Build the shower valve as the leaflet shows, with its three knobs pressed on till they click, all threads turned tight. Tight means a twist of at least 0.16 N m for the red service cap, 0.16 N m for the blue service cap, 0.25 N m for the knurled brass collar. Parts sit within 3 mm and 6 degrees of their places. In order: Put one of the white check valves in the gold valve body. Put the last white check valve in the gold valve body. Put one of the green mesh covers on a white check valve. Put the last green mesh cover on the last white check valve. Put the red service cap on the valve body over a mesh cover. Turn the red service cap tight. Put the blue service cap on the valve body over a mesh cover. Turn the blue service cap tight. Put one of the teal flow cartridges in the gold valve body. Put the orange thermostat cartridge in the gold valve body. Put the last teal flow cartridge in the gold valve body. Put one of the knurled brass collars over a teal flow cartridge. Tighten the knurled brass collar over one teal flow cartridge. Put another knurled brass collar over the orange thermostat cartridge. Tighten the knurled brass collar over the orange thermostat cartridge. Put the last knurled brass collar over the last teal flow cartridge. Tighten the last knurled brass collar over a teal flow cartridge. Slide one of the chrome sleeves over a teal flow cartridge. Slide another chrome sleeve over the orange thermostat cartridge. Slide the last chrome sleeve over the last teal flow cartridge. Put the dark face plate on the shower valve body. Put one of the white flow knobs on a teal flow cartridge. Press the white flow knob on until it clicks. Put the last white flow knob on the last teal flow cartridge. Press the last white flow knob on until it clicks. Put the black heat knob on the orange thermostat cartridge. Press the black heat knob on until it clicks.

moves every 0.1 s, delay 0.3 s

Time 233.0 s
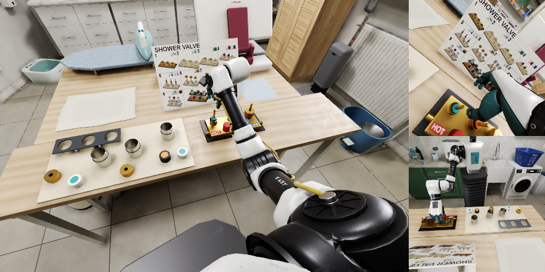C551 R514624398501600500463500593057t515511624i524583625m506583626r490540566l479539560e544613309

B500500516
R500498499 B500500528
B500500540
B500500550
B500500560
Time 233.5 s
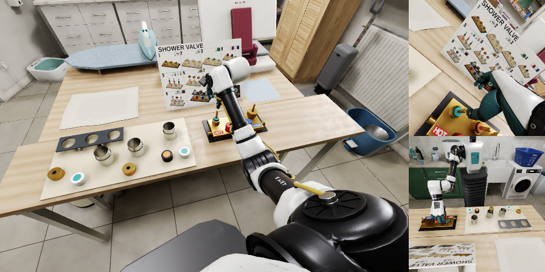C551 R514624398500600500463500593057t515511624i524583625m506583626r490540566l479539560e543613309

B500500568
B500500575
B500500580
B500500582
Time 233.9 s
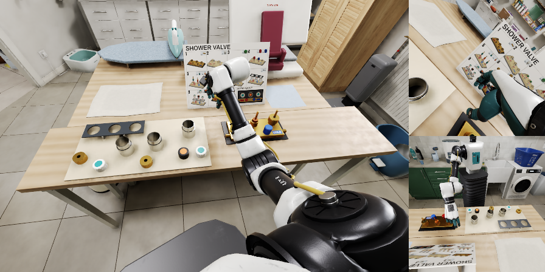C551 R514624398501600500463500593057t515511624i524583625m506583626r490540566l479539560e544613309

B500500583
B500500582
B500500581
B500500575
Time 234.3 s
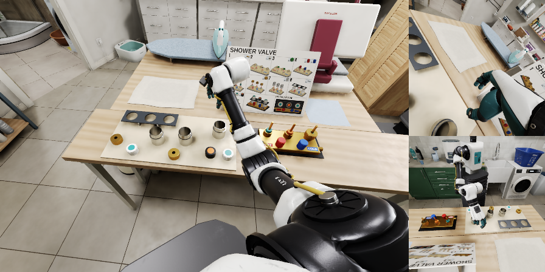C551 R514624398501600500463500593057t515511624i524583625m506583626r490540566l479539560e544613309

B500500570
B500500562
B500500552
B500500542
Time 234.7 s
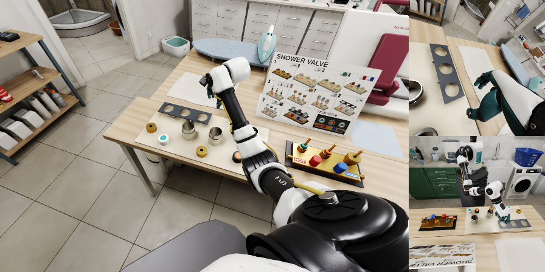C551 R514624398501600500463500593057t515511624i524583625m506583626r490540566l479539560e544613309

B500500530
B500500518
hold
hold
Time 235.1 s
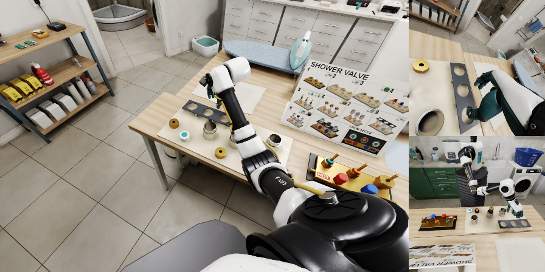C551 R514624398501600500463500593057t515511624i524583625m506583626r490540566l479539560e544613309

hold
hold
hold
R492500497500498500500
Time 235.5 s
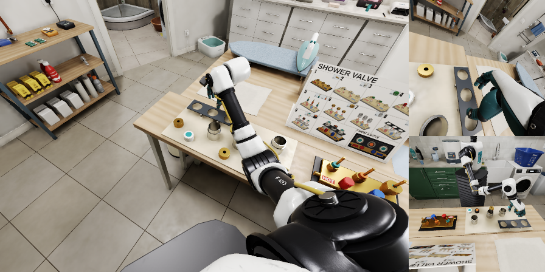C551 R514624398501600500463500593057t515511624i524583625m506583626r490540566l479539560e544613309

R483501496500495500500
R468504493500491501500
R456506491500487500500
R446509489500484500500
R443510489500483500500
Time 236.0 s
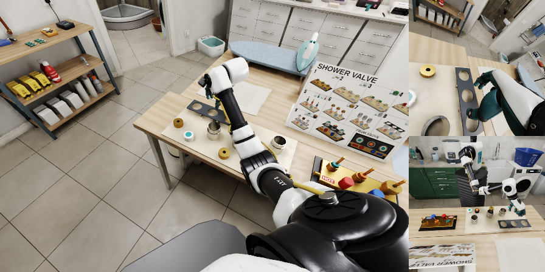C551 R510625398500600500459500591057t515511624i524583625m506583626r490540566l479539560e539614309

R443514489500483500500
R446517490501484500500
R454526491501487500500
R465532492501490501500
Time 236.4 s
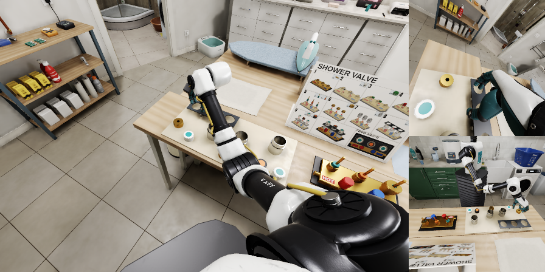C551 R490630394500600499441501581057t515511624i524583625m506583626r490540566l479539560e524614307

R481531495500494501500
R492524497
R499511499
hold
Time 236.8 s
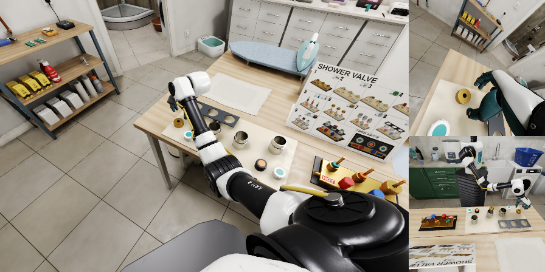C551 R474640391500600500429500570057t515511624i524583625m506583626r490540566l479539560e516614303

hold
hold
R500505499
R500512500
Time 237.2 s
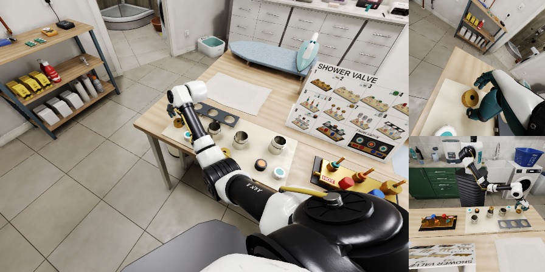C551 R473645391500600500428500569057t515511624i524583625m506583626r490540566l479539560e516615303

R500516500
R500513499
R500508499
R500502498
R500498499
